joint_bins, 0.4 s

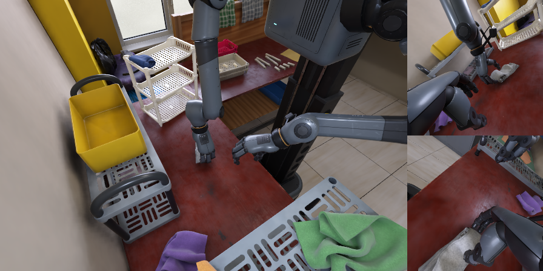R joints 99 0 -146 85 159 -2 -43, 432 -26 47, -4 -36 -93, 10 93 -37, 52, tips 17 13 123, 27 81 125, 6 81 124, -16 81 121. L joints -20 58 -44 130 -8 -31 40, 350 142 153, 14 -9 -99, -82 54 -16, 52, tips 17 -12 124, 27 -81 125, 6 -81 124, -16 -81 121. Torso joints 797. Base. Camera 666 444 743, -29 -59 -75, -88 47 -3

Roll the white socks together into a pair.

146 141 134 153 130 137 130 139 128 128 128 128 128 128 128 128 128 128 128 128 128 128 128 128 128 128 128 138 128 128 128 128 128 128 128 128 128 128 128 128 128 128 128 128
